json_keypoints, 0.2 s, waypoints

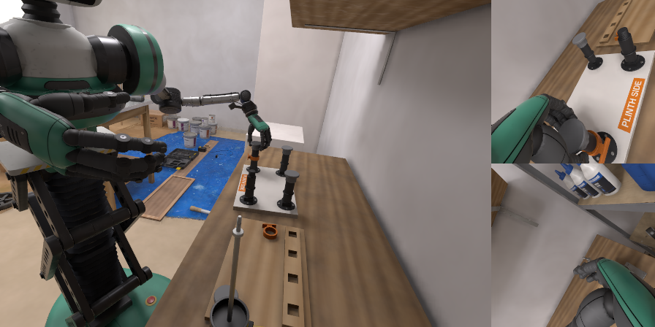R 458 -52 410, 17 99 -3, 91 -17 -39, 96, tips 15 -12 123, 21 106 124, 4 106 125, -13 107 122, -28 104 102. L 226 628 142, 0 0 -100, -100 9 0, 48, tips 15 -15 124, 21 -79 126, 4 -78 125, -12 -79 122, -28 -80 110. Base. Camera 748 -215 503, -51 75 -42, 80 59 9
{"right": {"points": [438.2, -170.3, 413.3, 405.8, -42.5, 432.6, 511.0, -61.7, 387.8], "thumb": [15.0, -12.0, 123.1], "index": [21.1, 105.7, 124.2], "middle": [4.0, 106.3, 125.3], "ring": [-12.5, 106.7, 121.6], "little": [-28.1, 104.4, 102.2]}, "left": {"points": [226.8, 628.3, 262.2, 192.4, 630.9, 142.3, 260.3, 624.7, 142.1], "thumb": [15.1, -15.2, 124.1], "index": [21.0, -78.9, 125.8], "middle": [3.7, -77.9, 125.3], "ring": [-12.5, -78.7, 121.6], "little": [-27.7, -80.5, 109.5]}, "base": [0.0, 0.0, 0.000]}

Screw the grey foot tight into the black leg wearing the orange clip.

{"right": {"points": [438.7, -170.4, 412.9, 406.4, -42.5, 432.3, 511.6, -61.7, 387.4]}, "left": {"points": [227.4, 627.8, 263.1, 195.2, 614.4, 143.3, 259.0, 639.8, 142.9], "thumb": [15.3, -15.3, 124.1], "index": [21.0, -79.3, 125.7], "middle": [3.7, -78.0, 125.3], "ring": [-12.4, -78.8, 121.6], "little": [-27.7, -81.2, 109.5]}, "base": [0.1, 0.0, 0.000]}
